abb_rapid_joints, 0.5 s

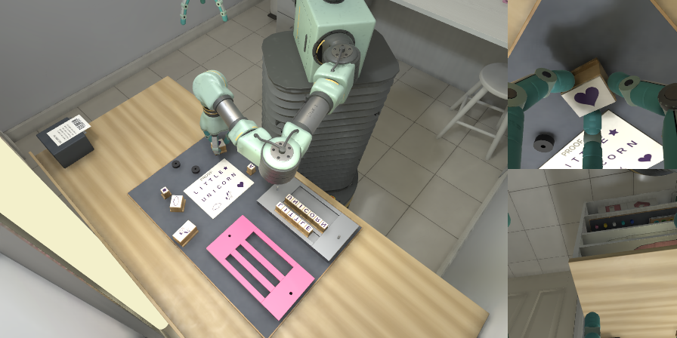R joints 111 36 -79 107 -117 136 115, 423 -158 236, 0 0 -100, 0 100 0, 142, tips 0 -82 147, 71 41 147, -71 41 147. L joints 82 56 -76 121 -132 122 -139, 416 271 40, 0 0 -100, -95 -32 0, 35, tips 0 24 147, 23 -13 147, -22 -13 147. Torso joints 257. Base. Camera 383 967 882, -6 -57 -82, -99 13 -1
T_ROB_R: MoveAbsJ [111.5,36.0,-78.8,106.7,-116.7,136.0,115.1], vmax, fine, tool0;
T_ROB_R: g_MoveTo 142.1;
T_ROB_R: Set_thumb [0.0,-81.8,146.7];
T_ROB_R: Set_index [70.7,40.8,146.7];
T_ROB_R: Set_middle [-70.7,40.8,146.7];
T_ROB_L: MoveAbsJ [81.7,56.3,-75.6,121.0,-132.4,122.3,-139.2], vmax, fine, tool0;
T_ROB_L: g_MoveTo 35.0;
T_ROB_L: Set_thumb [0.0,24.1,146.6];
T_ROB_L: Set_index [23.2,-13.1,146.7];
T_ROB_L: Set_middle [-22.3,-12.6,146.7];
Set_torso [256.8];
Set_base [0.0,0.0,0.0];

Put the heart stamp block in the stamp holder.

T_ROB_L: MoveAbsJ [83.2,56.7,-75.2,121.3,-131.6,123.8,-139.3], vmax, fine, tool0;
T_ROB_L: g_MoveTo 18.8;
T_ROB_L: Set_thumb [0.0,22.6,144.8];
T_ROB_L: Set_index [15.9,-10.7,144.1];
T_ROB_L: Set_middle [-15.0,-8.7,143.9];
